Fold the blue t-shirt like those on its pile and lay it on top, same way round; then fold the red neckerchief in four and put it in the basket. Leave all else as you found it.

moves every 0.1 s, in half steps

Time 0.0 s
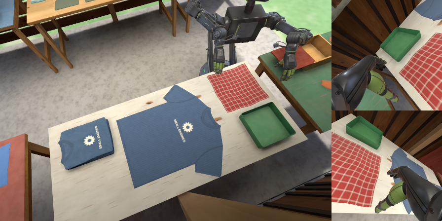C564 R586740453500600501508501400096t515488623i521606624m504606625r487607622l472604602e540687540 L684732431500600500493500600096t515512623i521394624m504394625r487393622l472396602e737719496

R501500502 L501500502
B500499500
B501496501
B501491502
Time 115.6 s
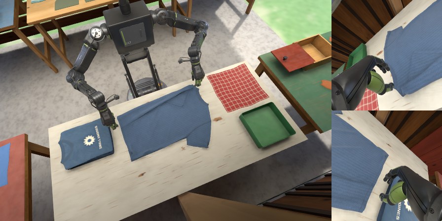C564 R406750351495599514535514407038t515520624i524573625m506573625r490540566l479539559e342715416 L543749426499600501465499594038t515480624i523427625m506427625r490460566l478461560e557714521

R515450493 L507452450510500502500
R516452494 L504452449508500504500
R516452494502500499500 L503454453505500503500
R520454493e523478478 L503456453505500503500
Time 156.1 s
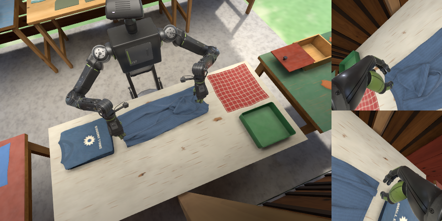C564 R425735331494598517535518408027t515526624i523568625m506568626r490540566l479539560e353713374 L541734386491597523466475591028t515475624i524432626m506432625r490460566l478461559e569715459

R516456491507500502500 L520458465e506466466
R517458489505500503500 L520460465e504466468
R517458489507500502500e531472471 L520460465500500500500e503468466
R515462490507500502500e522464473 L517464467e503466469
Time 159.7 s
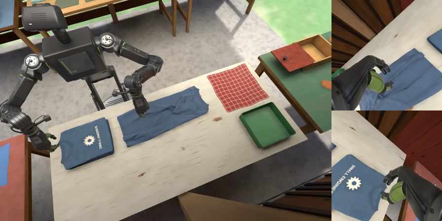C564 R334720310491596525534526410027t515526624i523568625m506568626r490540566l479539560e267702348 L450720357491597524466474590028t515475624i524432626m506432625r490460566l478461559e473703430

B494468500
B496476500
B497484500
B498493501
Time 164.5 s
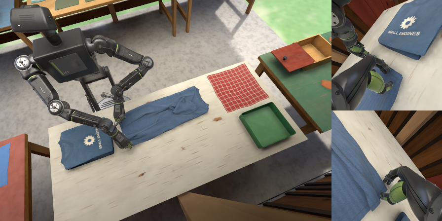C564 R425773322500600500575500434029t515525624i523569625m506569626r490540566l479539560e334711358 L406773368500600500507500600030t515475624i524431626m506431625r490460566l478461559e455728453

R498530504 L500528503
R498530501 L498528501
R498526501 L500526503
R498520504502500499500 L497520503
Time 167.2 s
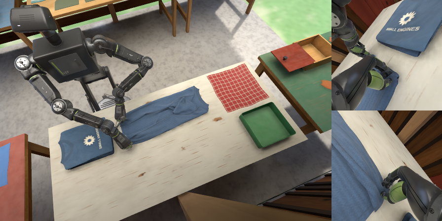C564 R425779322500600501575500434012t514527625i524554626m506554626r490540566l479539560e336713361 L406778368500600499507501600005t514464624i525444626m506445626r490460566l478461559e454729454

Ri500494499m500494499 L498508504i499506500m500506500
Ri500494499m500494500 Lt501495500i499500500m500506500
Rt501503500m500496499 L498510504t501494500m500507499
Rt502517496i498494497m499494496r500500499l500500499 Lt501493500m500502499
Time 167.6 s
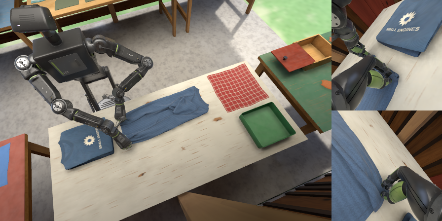C564 R425779322500600501575500434008t514527625i524549625m506549626r490540566l479539560e336713361 L406778368500600499508501600002t514464626i524445626m507448627r490460566l478461559e454729454

Rt504532489i496487494m498487491r500500497l500500497 Lt501490497i499507498m499506497
Rt506542481i494483491m498482488 L498510504t503476490i497515495m498513493r500500497l501500498
Rt505537482r500500497 L498508504t505463480i495522491m497520488
R497508500i493486493r500500497l501501498 Lt506459477i494522490m497522487r500500497l501500497
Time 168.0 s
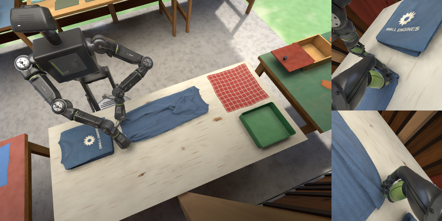C564 R425779322500600501575500434000t515534624i524546624m506548624r490540563l479539557e336713361 L406778368500600499508501600000t514463625i523449626m507448626r490460564l479461558e454729454

Rt505537481i494485492m498482489l501501498 Lr500500497
Ri494484492r500500497l501501498 Lr500500497l500500498
Rt506538481i494483491m498481489r500500497l500500498 L500510503t506458477m497522487r500500497l500500498
Rl500500498 Lr500500497l500500498
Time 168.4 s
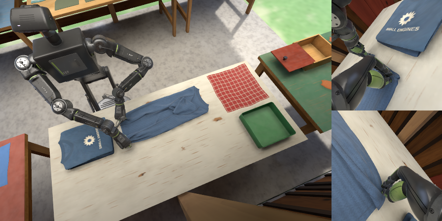C564 R425779322500600501575500434000t515534624i523545624m506547625r490540559l479540554e336713362 L406778368500600499508501600000t514463625i524450626m507449626r490460561l479460555e454729454

Rt506539481r500501497l500500498 Ll500499498
Rl500500498 Lr500499497l500499498
R497510500l500501498 L498508504l500499498
Rt505539480r499501499 Lr500499498l500499498
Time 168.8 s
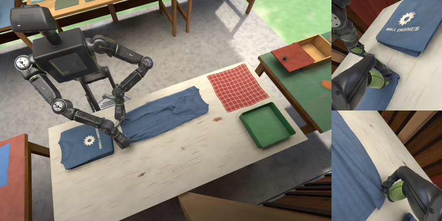C564 R425779322500600500575500434000t515534624i523545624m506547625r490541557l479541552e336713362 L406778368500600499508501600000t514463625i524450626m507449626r490459558l478459552e454729454

R496508501l500501499 Lr500499498
Rr499501499 L500510503i493520490l500499499
Rr500502499 Lr499499499
Lr499498499
hold
R497508500
hold
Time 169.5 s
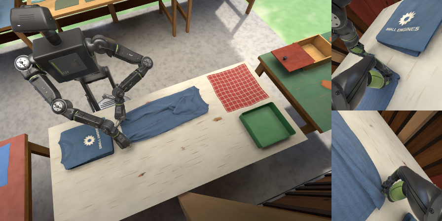C564 R425779322500600500575500434000t515534624i523545624m506547625r490543556l478542551e336713362 L406778368500600499508501600000t515463625i525450625m507449626r489457556l478458551e454729454

hold
R496500498 L498502504503500500500
R494490500 L498492504
R493478498 L497480503
R492468496 L494470502m497522486
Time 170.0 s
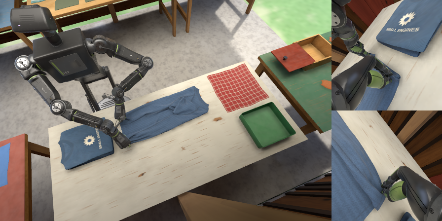C564 R425777322500600501575500434000t515534624i523545624m506547625r490543556l478542551e334713360 L406776368500600501508499600000t515463625i525450625m507449626r489457556l478458551e455729453

R490464495 L493466504
R488464495498500501500 L491466502
R489464496 L492466499
R486466496 L489466499
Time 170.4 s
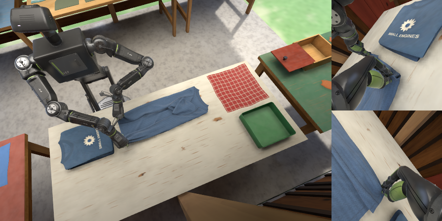C564 R423769321500600500575500434000t515534624i523545624m506547625r490543556l478542551e331710356 L405768369500600501508499600000t515463625i525450625m506449626r489457556l478458551e456727452

R485466494 L486468502
R484464493e481474477 L483468501
R482466494e479468476 L483470499
R481470493e480474480 L480472498
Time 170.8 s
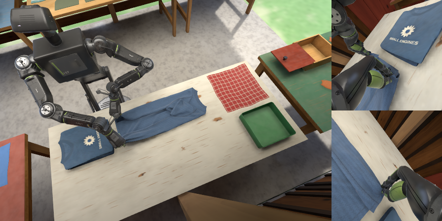C564 R420761319500600500575500434000t515534624i523545624m506547625r490543556l478542551e326705351 L402761369500600501508499600000t515463625i525450625m506449626r489457556l478458551e455727448

R485476494 L483476499
R489482496 L487484500
R493490498 L493492501501500502500
R496496501
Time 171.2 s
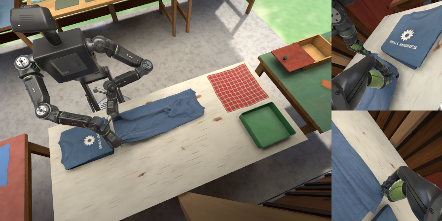C564 R417757318499600500575500434000t515534624i523545624m506547625r490543556l478542551e324703349 L399757368500600501508499600000t515463625i525450625m506449626r489457556l478458551e455727445

hold
hold
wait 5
R496494498 L493494504
R492486494 L485486507499500498500
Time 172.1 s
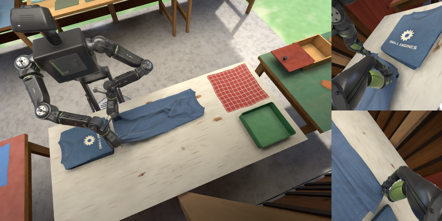C564 R417757318499600500575500434000t515534624i523545624m506547625r490543556l478542551e323703349 L399757368499600501508499600000t515463625i525450625m506449626r489457556l478458551e455727444

R485478489500502497500 L478478508
R481474484 L472476510
R477474482 L469476510
R479474484 L470476507499500498500
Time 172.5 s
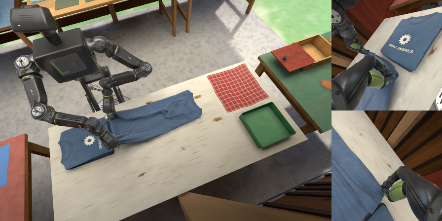C564 R414752315500600500575500433000t515534624i523545624m506547625r490543556l478542551e320700346 L394752370500600500508500600000t515463625i525450625m506449626r489457556l478458551e453728439

R477478485 L470478505
R476480487 L466480503
R471484485 L466484500
R470484486 L463484497
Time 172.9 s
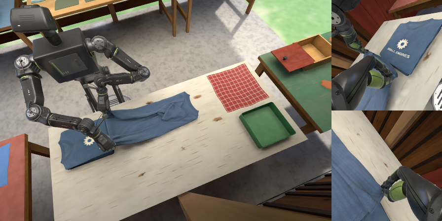C564 R409747311500600500575500433000t515534624i523545624m506547625r490543556l478542551e315699344 L387747371501600500508500600000t515463625i525450625m506449626r489457556l478458551e449730432

R469486485 L462484495
R470486486e470486489 L462486495
R473490489e478488490 L469492495
R478494492 L478494495
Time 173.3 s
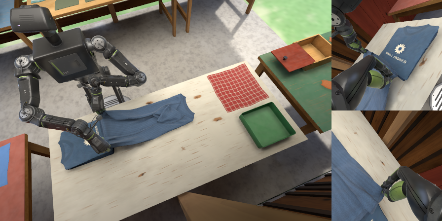C564 R403744308500600500575500433000t515534624i523545624m506547625r490543556l478542551e309697341 L380744369501600500508500600000t515463625i525450626m506449626r489457556l478458551e443732423

L487498500
hold
hold
R498500501 L498500501
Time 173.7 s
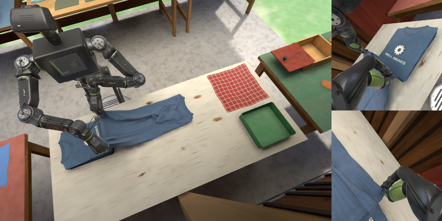C564 R402744308500600500575500433000t515534624i523545624m506547625r490543556l478542551e308697341 L378744369501600500508500600000t515463625i525450626m506449626r489457556l478458551e442732421

hold
hold
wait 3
R492500499 L494502500
R486498496 L488502495
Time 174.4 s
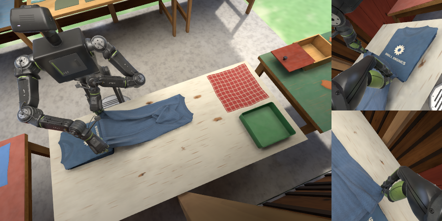C564 R401744308500600500575500433000t515534624i523545624m506547625r490543556l478542551e307697341 L378744369501600500508500600000t515463625i525450626m506449626r489457556l478458551e441732421

R481500493 L481500493
R475500492 L477500491500502500500
R470500489500502500500 L470500489e481498474
R466500487 L466500487e477498470
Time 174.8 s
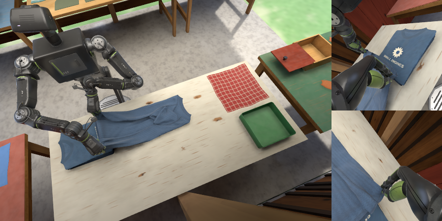C564 R396744305500600500574500433000t515534624i523545624m506547625r490543556l478542551e303697340 L373744366501600500508500600000t515463625i525450626m506449626r489457556l478458551e437733416

R460500487 L460500484
R455500483500502500500 L458502481498502501500
R452500483 L454500479
R452500483498502501500 L452500480
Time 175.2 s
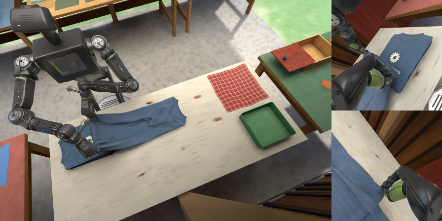C564 R387744302500600500573500432000t515534624i523545624m506547625r490543556l478542551e294697339 L364744362500600500509500600000t515463625i525450626m506449626r489457556l478458551e430733409

R452498483 L450500482500502500500
R452498483500502500500 L453502482e469486463
R452500483 L453500482e479472460
R452502483500502500500 L453500482e479468460
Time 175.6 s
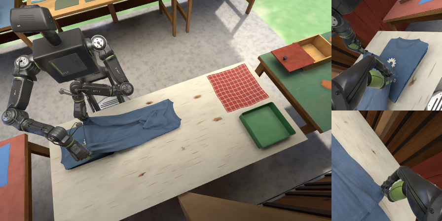C564 R376744298500600500573500431000t515534624i523545624m506547625r490543556l478542551e285698338 L354744357500600500510500599000t515463625i525450626m506449626r489457556l478458551e422730401

R452500483 L453500485498502501500e479468463
R453502485500502500500 L453502485e479468466
R453504485500504500500 L453504485500504500500e474468467
R453506485 L453508485e470480473
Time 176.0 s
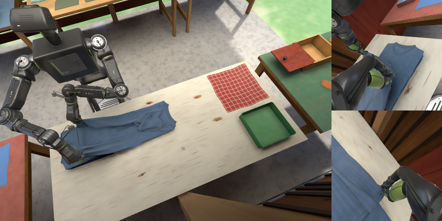C564 R366744294500600500571500430000t515534624i523545624m506547625r490543556l478542551e277698339 L343744353500600500512500599000t515463625i525450626m506449626r489457556l478458551e417723393

R453510485500502500500 L453512485
R453514485498502501500e464498507 L453514485498502501500
R453518485498504501500 L454518486498504501500
R453520485 L454522486e467490486
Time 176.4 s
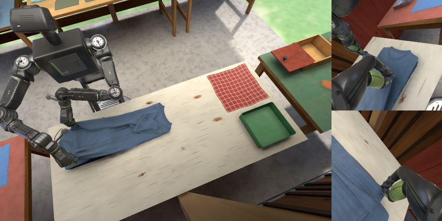C564 R355747290500600499570500428000t515534624i523545624m506547625r490543556l478542551e269698340 L333747349500600500514500599000t515463625i525450625m506449626r489457556l478458551e409723389

R454522486500502500500 L454522486500504500500e472476479
R454524486 L456522488e473472478
R456526488500504500500 L458524488498502501500e472476482
R458524488 L458524488498502501500e470488489
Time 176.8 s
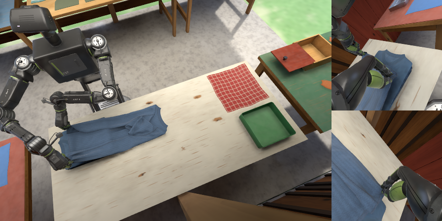C564 R345752286500600500568500427000t515534624i523545624m506547625r490543556l478542551e263700343 L323752346500600500516500599000t515463625i525450625m506449626r489457556l478458551e402717385

R461526488500502500500 L460526490e465502496
R463528490500502500500 L463528490e463508500
R464530491500504500500 L464530491
R465532493 L466532494
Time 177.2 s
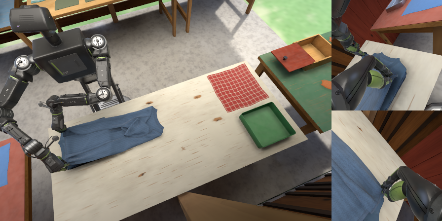C564 R337758284500600500567500425000t515534624i523545624m506547625r490543556l478542551e258702345 L314758343500600500516500599000t515463625i525450625m506449626r489457556l478458551e394718384

R469530495498502501500 L471530496
R473526496 L475528498
R479524497 L480524498
R483520499500502500500 L483520499e481514508
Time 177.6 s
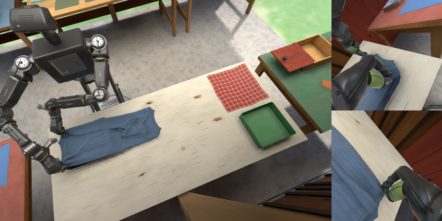C564 R331764282500600500566500425000t515534624i523545624m506547625r490543556l478542551e255704347 L309764342500600500516500599000t515463625i525450625m506449626r489457556l478458551e388721385

R489516499 L489516499e484514509
R493512501 L490512501
R497506503
Rm497481487 L500504503
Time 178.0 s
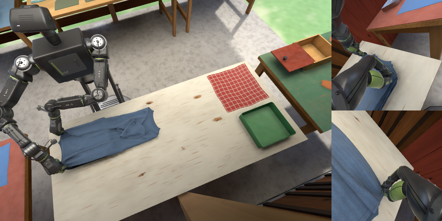C564 R329767282500600500565500424000t515535624i523545624m506547626r490543556l478542551e255705347 L306767342500600500516500599000t515463625i525450625m506449626r489457556l478458551e385723387

hold
hold
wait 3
R504500505 L503500503
hold
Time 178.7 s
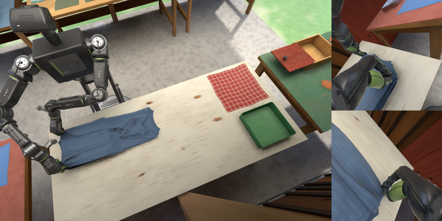C564 R329767282500600500565500424000t515535624i523545624m507547626r490543556l478542551e255705347 L307767342500600500516500599000t515463625i525450625m506449626r489457556l478458551e385723387

hold
L501500502
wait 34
R500502506 L500502506
R496504508 L499504508
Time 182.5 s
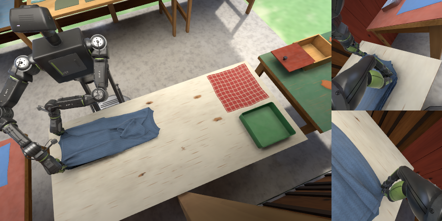C564 R329767282500600500565500424000t515535624i523545624m507547626r490543556l478542551e255705347 L306767342500600500516500599000t515463625i525450625m506449626r489457556l478458551e385723387

R495506510 L498506510
R498506510 L498506507
R498504507
hold
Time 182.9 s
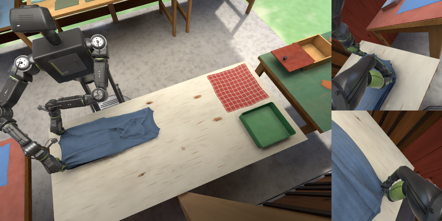C564 R328768283500600500565500424000t515535624i523545624m507547626r490543556l478542551e253705348 L306768343500600500516500599000t515463625i525450625m506449626r489457556l478458551e385723387

L500500503
hold
Rt505538481m497482488
Rt504530487i497491495m498489492r500499502l500499501 Lt504467484i495512494m498514491r500501502l501501501
Rt501509497i500508501m500506498r500498506l501499503 Lt502490495i499494500m500497497r500501504l501502505
Rt500492501i500520502m500516499r500498505l501498507 Lt501509499i500488500m500483500r501504507
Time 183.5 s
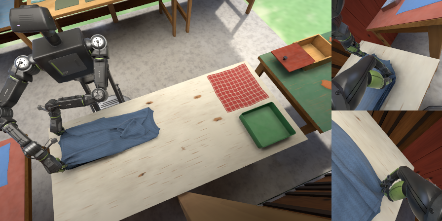C564 R328768283500600500565500424000t516538623i525550625m507552625r490541559l479541553e253705348 L306768343500600500516500599001t515462624i523446626m507446625r490458559l478460554e385723387

Rt499487501i499521502m499518500r500498507l500499505 Lt501513499i501483500m499482499r500501505
Rt499484501i500520499m499519500r500499505l500499503 Lt500517500i501483499m499483500
Rt499492500i499510499m500509500r500500504l500500502 Lt500510500i500491500m499491500r500500502l500500502
Rt500498500i499503499m500503500r500500502 Lt500502500m499497500r500501503
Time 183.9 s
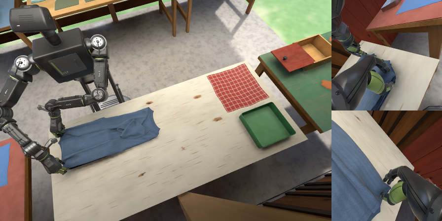C564 R328768283500600500565500424032t515524624i524571625m506570625r490540565l478539558e253705348 L306768343500600500516500599033t515477624i524430625m506428625r490460563l478460557e385723387

Ri499499501l500500502 Lm500501500
Ri500498501m500499501 Li500501500r500500502l500500502
Rt500506499i500501500m500499500 Lm501502501
Rt501511498i500498499m500497499r500501498l501500499
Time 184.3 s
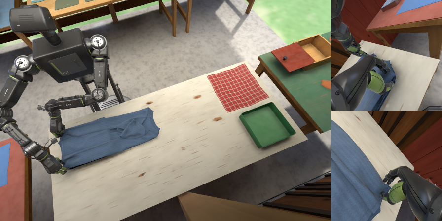C564 R328768283500600500565500424028t515527624i524570625m506569625r490540566l478539559e253705348 L306768343500600500516500599030t515476624i524431625m506430625r490460566l478460559e385723387

R503498503t501514497i499496499m500495498r500500497l501500497 Ll501501501
R503492503t501508498m500497499 L501490504m500501500
R503482503500502500500t500502500i500498500r500500497 L501476504
R503470503t499498501m500500501r500500497l500500498 L503462503
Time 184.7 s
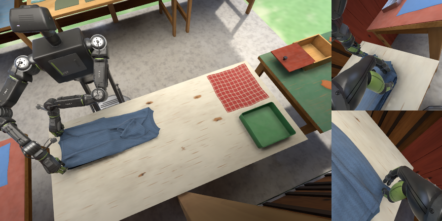C564 R328765284500600500565500424015t516536622i523566625m506566624r490540562l479539556e253704348 L306764343500600500516500599030t515476624i524431625m507431626r490460566l479461560e385723387

R503460503t499488503i501503501m500503502r500500502l500500502 L505454503
R505454503t499489502m500503501r500500502l500500504 L514452504503500500500
R511450507 L525452502502498499500e524466482
R520450512500502500500r500500502l500500502 L542454504500496500500e545448475
